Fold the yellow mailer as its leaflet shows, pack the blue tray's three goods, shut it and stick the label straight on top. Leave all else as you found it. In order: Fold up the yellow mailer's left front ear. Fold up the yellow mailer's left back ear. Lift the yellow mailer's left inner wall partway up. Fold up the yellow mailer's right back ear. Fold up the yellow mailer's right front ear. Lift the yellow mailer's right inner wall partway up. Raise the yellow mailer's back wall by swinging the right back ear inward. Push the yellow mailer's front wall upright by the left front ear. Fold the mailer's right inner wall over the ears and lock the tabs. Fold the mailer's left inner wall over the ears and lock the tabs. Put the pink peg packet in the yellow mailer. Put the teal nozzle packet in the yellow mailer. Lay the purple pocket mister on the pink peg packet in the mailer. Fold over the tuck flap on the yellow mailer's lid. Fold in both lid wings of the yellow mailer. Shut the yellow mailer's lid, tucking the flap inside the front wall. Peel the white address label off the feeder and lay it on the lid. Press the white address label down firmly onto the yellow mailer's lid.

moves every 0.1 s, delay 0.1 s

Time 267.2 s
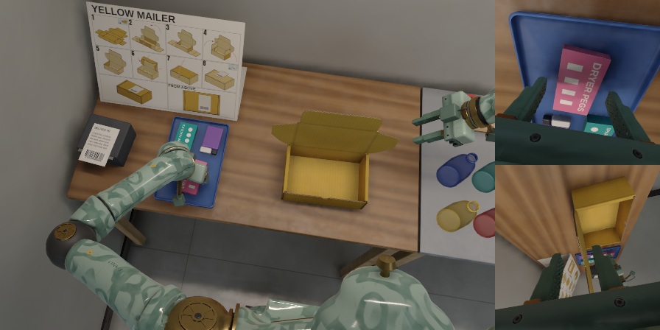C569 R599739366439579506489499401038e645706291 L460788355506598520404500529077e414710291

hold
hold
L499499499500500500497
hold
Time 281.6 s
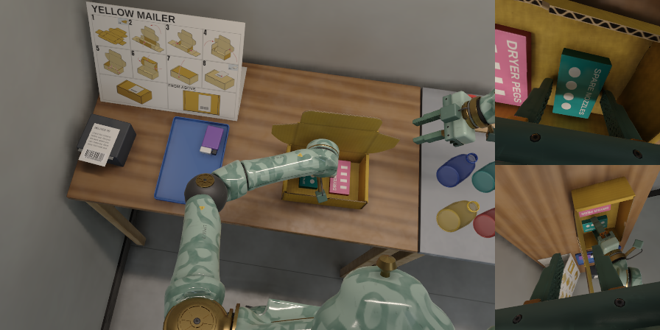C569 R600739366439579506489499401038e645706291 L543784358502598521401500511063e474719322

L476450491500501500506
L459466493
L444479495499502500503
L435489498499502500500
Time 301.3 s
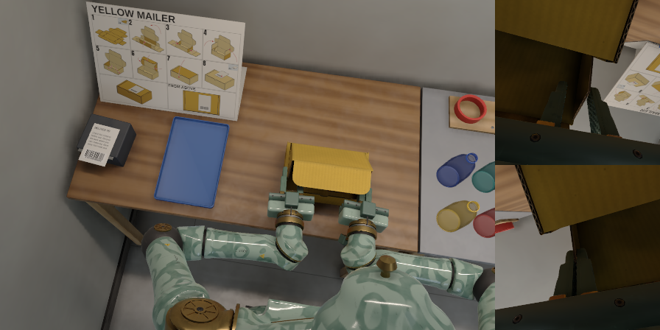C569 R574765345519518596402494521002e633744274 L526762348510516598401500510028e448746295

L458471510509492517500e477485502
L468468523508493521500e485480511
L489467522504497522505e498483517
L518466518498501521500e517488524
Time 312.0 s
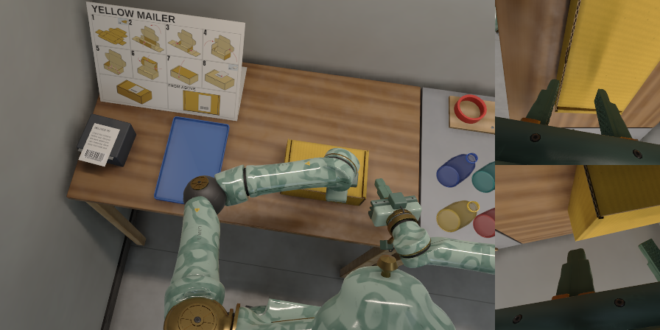C569 R586766346487557581401493489000e657708277 L556767342521592532511465593047e472727318

R513495515466505504500e492454521 L473494503546494502500
R507496513466505504500e484460525 L466494500542494502497
R503497512466506503500e477470527 L455497498534495501500
R501498512466506503500 L445501498526496501500
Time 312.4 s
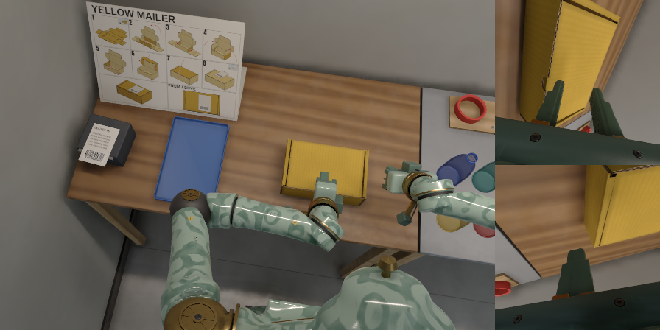C569 R591764353487587548401485501000e652692287 L543765343514557581505418556035e462735312

R499497512466505504500 L437504499518497501500e448493485
R498497510468504504500 L432507497513498501500e443484484
R497497506479503503500 L429507498511499501500e443478481
L429508497511498501500e446477478
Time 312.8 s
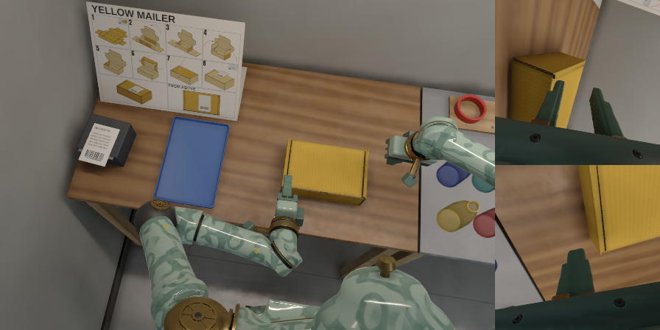C569 R591763358484599506402483515000e639690297 L517767343511535593504406534035e439729305

L429507497510498501500e451475475
L430506497509498501500e455474472
L429505499508499501500e458471470
L429504500506499501500e461471465
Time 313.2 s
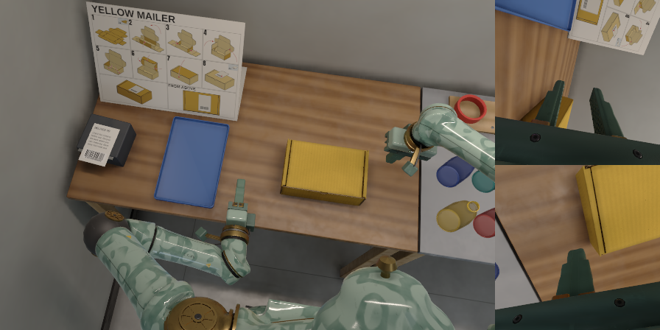C569 R591763358484599503403483516000e638690298 L487770342509522597504402521035e420718294

L429503501e464470460
L430501502e468470456
L429501503
L429501503
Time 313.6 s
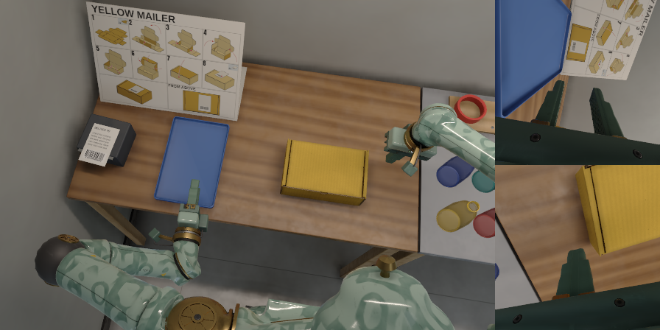C569 R591763358484599503403483516000e638690298 L457771344508518598504402517035e406705277

L430501503
L430501503
L429501502
L429501503
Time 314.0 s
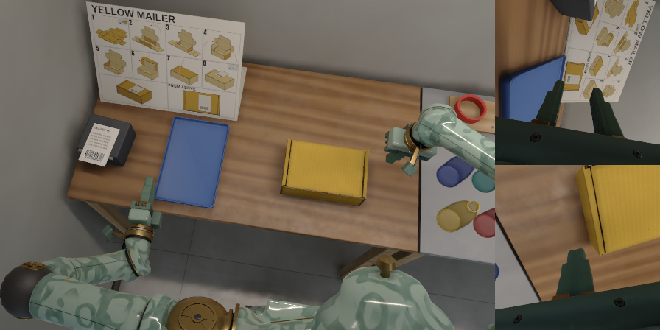C569 R591763358484599503403483516000e638690298 L428772345508517598504402517035e401697266

L430501503
L434501503500500500500
L458500501
hold
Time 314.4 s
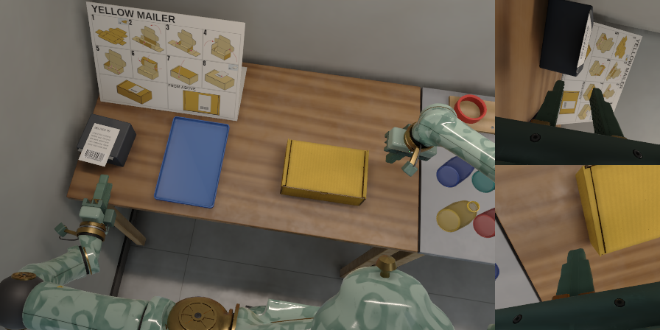C569 R591763358484599503403483516000e638690298 L400772347508517598505402517035e401696265

L500499500
hold
hold
L500500500
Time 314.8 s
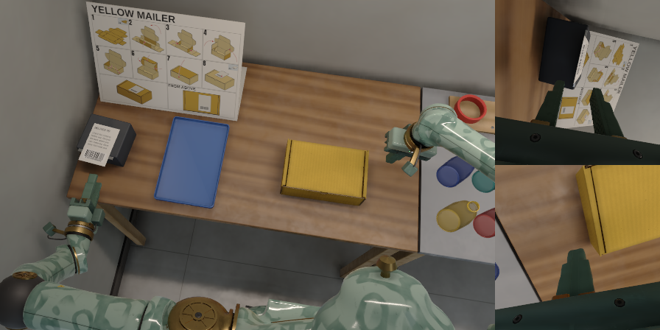C569 R591763358484599503403483516000e638690298 L399772347508517598504402517035e401696265

L501501506500500500497
L502503517
L502503523
L501503521
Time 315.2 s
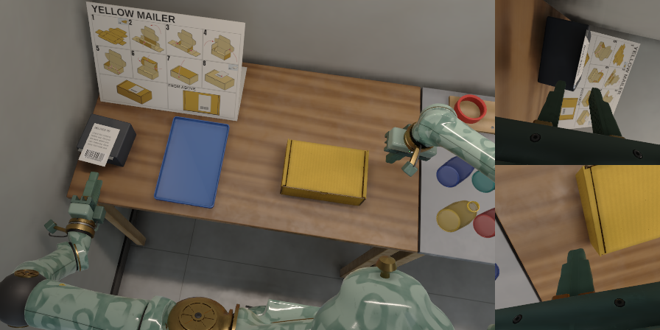C569 R591763358484599503403483516000e638690298 L399773352508517598504401517032e402698268

L500502517500500500497
L501501515
L501500512
L501500506
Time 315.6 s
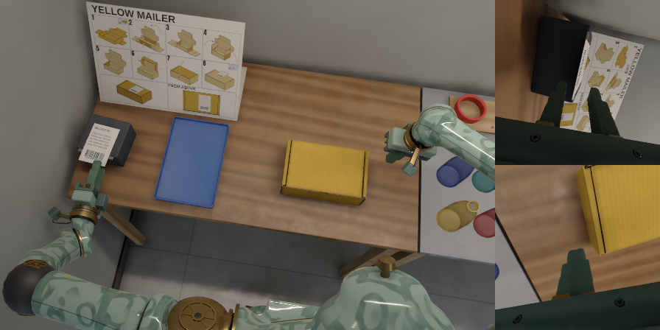C569 R591763358484599503403483516000e638690298 L399774359508517598504401517029e403701271

hold
hold
L500499499500500501471
hold
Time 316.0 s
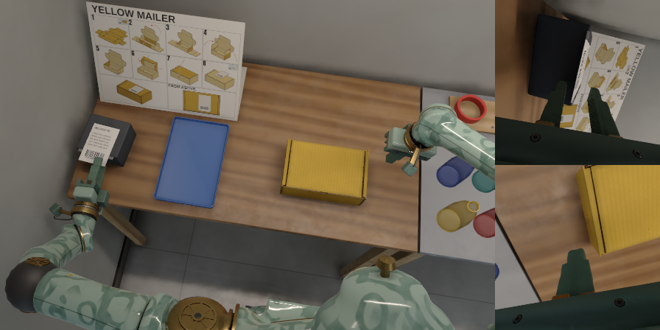C569 R591763358484599503403483516000e638690298 L400774360508517598504402517026e403701272

hold
hold
hold
hold
L500486495506500498500
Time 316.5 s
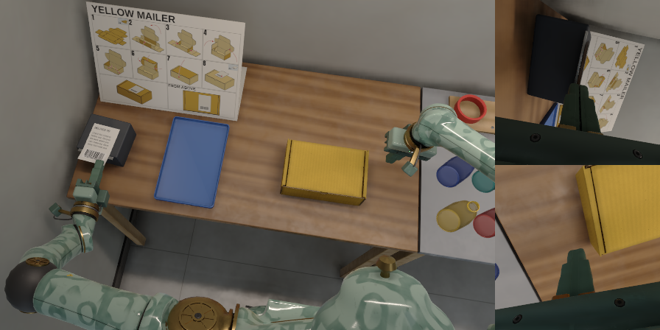C569 R591763358484599503403483516000e638690298 L400773360508517598505401516000e403701272

L502473491511500497500
L512471488512499497500
L525477491510499497500
L540488495
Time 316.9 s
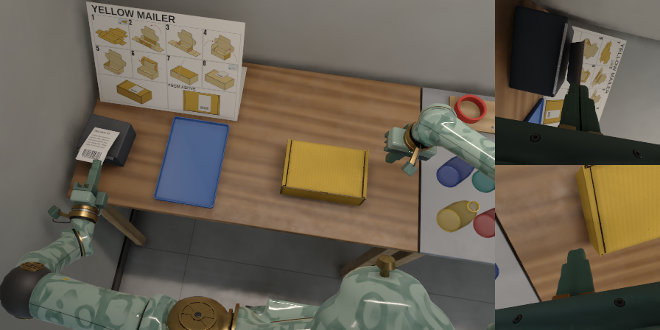C569 R591763358484599503403483516000e638690298 L403764356507503600501400503000e402698268

L550495498503500499500
L555498498501499500500
L556500497e504506513
L556500497
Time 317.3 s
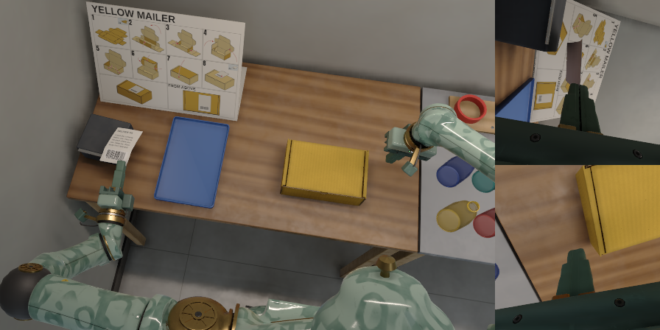C569 R591763358484599503403484516000e638690298 L423763355506500600500400500000e403700270

L556499498501500500500
L556500497501499500500
L556500497
L555500497500499500500e515521525
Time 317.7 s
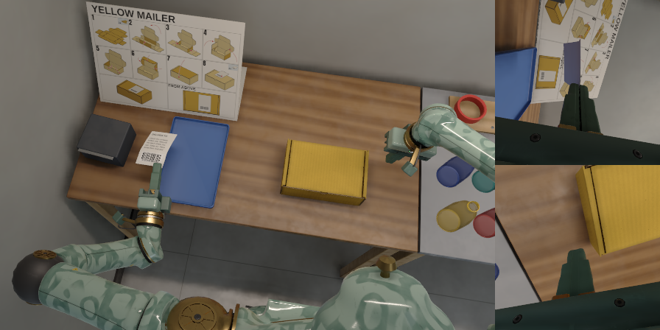C569 R591763358484599503403484516000e638690298 L446763354505500600500400500000e407706279

L555500497e519522528
L556499497500499500500
L556500496
L556500496
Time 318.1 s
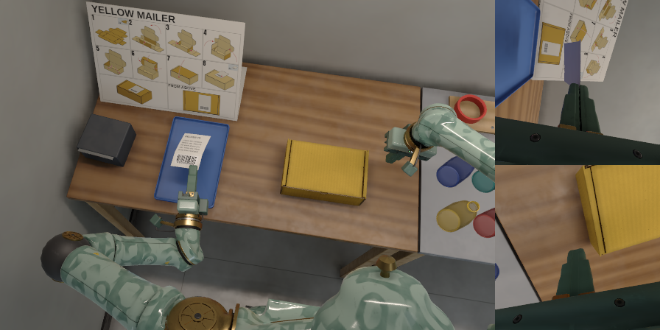C569 R591763358484599503403484516000e638690298 L470763352503500600500400500000e416717289

R500499499 L555500496501499499500e533532522
L555500496e537532521
L556500496500499500500e539532518
L555500496e542532514
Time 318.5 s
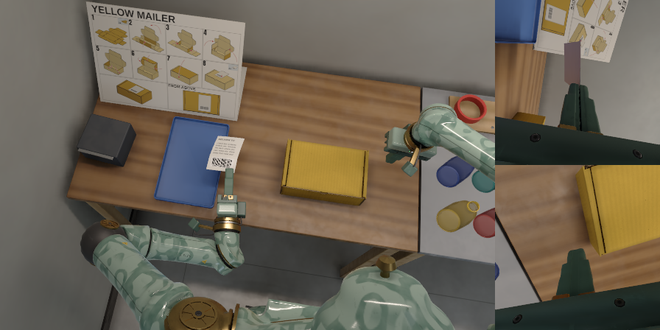C569 R591763358484599503403484516000e638690298 L493763350502500600500400500000e431730297

L555500495500499500500e544530511
L554499496e547527508
L553500496500499500500e547524506
L551500496e547521504
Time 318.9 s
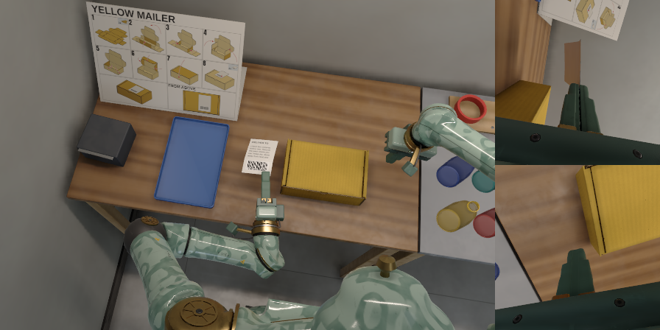C569 R591763358484599503403483516000e638690298 L516763348501500600500400500000e450742301

L550500496e547517502
L548500497500500500500e546513501
L547500497500499500500e546511499
L546500497e545509498
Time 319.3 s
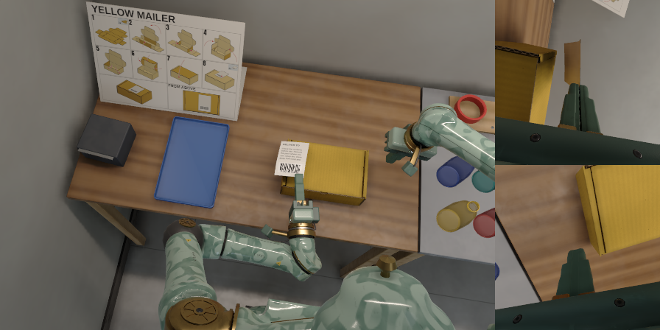C569 R591763358484599503403483516000e638690298 L536764347499500600501400500000e469748301

L546500497e545505497
L546500496500500500500e545502496
L543499497
L527499498
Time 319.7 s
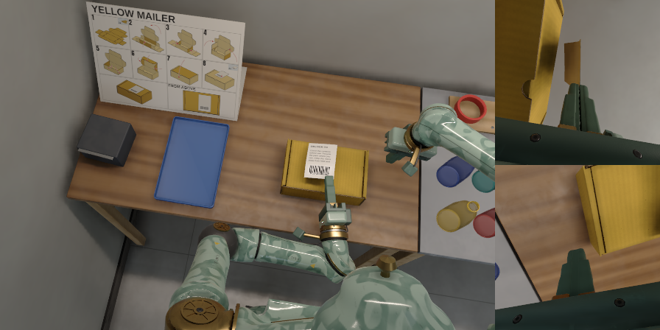C569 R591763358484599503403484516000e638690298 L553764346498500600501400500000e484750299

L510500499
L500500499
hold
hold
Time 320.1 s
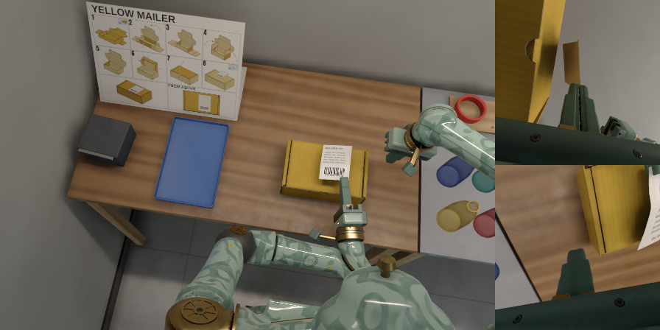C569 R591763358484599503403484516000e638690298 L560764345498500600500400500000e491749298

hold
L501508499500500507500
L502515499499499513500
L502518498496499512500
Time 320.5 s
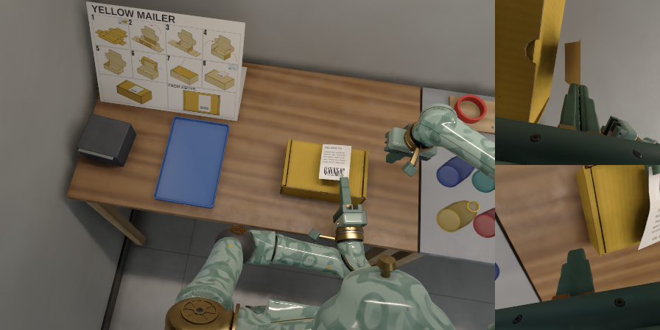C569 R591763358484599503403483516000e638690298 L560766345498500600507400500000e492750298

L501516497494499508500
L500510497495500504500
hold
hold
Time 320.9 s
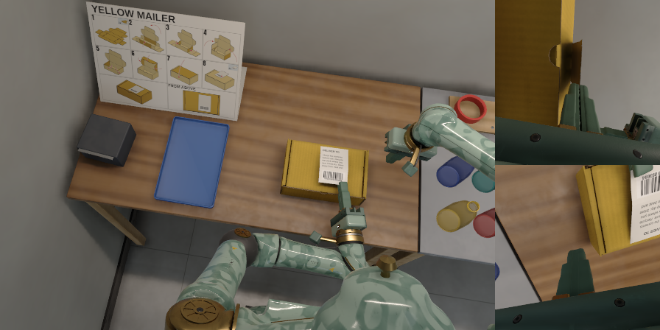C569 R591763358484599503403483516000e638690298 L561771344497506600517402506000e493750297

hold
R476503506 L499499499
R451507512 L499499498
R437510515
